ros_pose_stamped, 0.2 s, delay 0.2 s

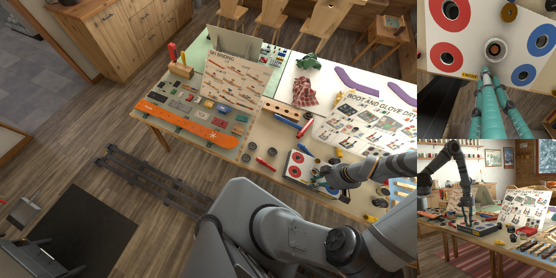R 403 -168 68, 0 0 -100, 92 -38 0, 25. Base. Camera -10 205 827, 35 25 -90, 58 -81 0
pose: {position: {x: 0.4026, y: -0.1677, z: 0.0678}, orientation: {x: 0.831, y: 0.556, z: 0.001, w: 0.001}}
gripper: {position: 0.0250}
base: {forward: 0.0000, left: 0.0000, turn_left: 0.000}

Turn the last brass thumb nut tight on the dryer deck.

pose: {position: {x: 0.4025, y: -0.1676, z: 0.0678}, orientation: {x: 0.988, y: 0.154, z: 0.000, w: -0.001}}
gripper: {position: 0.0143}
base: {forward: 0.0000, left: -0.0001, turn_left: 0.000}
